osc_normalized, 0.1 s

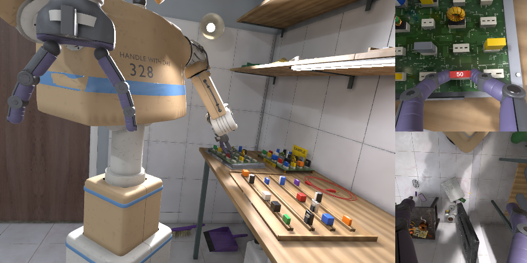R 241 -344 1139, 0 0 -100, 77 64 0, 126, tips 0 -74 146, 0 74 147. L 97 655 849, 31 42 -85, 80 -60 -1, 22, tips 0 18 145, 0 -20 146. Base. Camera 546 -554 1204, -47 86 -19, 86 49 11

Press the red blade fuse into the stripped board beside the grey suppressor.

[0.000, 0.000, 0.000, 0.000, 0.000, 0.000, -1.00, 0.000, 0.000, 0.000, 0.000, 0.000, 0.000, -0.005, 0.000, 0.014, -0.001, -0.004, -0.001, 0.89, 0.000, -0.007, -0.006, 0.000, 0.000, 0.000, 0.000, 0.000, 0.000]
